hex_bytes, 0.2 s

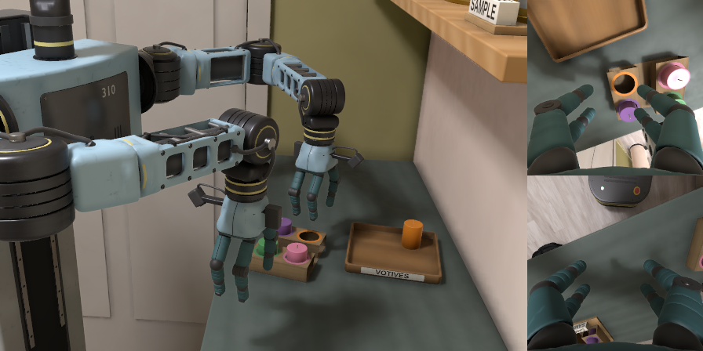R -13 477 750, 1 100 1, 40 -2 92, 74, tips 19 -45 131, 19 45 131, -19 44 131, -19 -44 131. L 116 499 1046, -1 100 0, -52 -1 -85, 56, tips 19 36 131, 19 -36 131, -19 -36 131, -19 35 131. Base. Camera 593, 1 39 92, 100 -3 0

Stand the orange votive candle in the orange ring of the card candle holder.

80080080080080080055E8008008008008008008008008008008008009E56BB8007F98078F080A800800800800800800800800800800800800800800800
